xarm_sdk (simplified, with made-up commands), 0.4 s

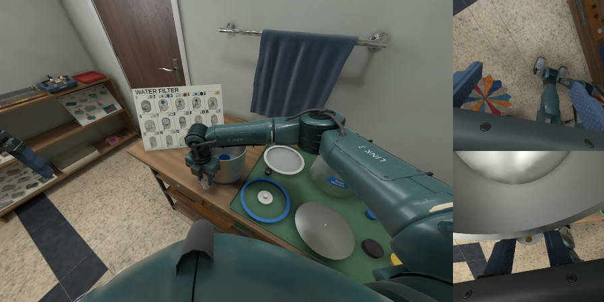R 455 20 78, 1 0 -100, -57 -82 0, 34. L 351 398 304, 1 0 -100, 18 -98 0, 110. Base. Head -8 45. Camera 110 -12 563, 70 -10 -70, -14 -99 0
right.set_servo_cartesian([455.1, 20.4, 78.4, -179.9, -0.5, -35.1])
right.set_gripper_position(265)
left.set_servo_cartesian([350.6, 398.2, 304.2, -179.8, -0.4, 10.3])
left.set_gripper_position(850)
base.move(0.0, 0.0, 0.0)
head.move(-8.0, 44.7)

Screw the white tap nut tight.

right.set_servo_cartesian([454.8, 20.2, 78.3, -179.7, -0.3, -64.4])
right.set_gripper_position(380)
left.set_servo_cartesian([350.6, 398.3, 304.2, -179.8, -0.4, 10.3])
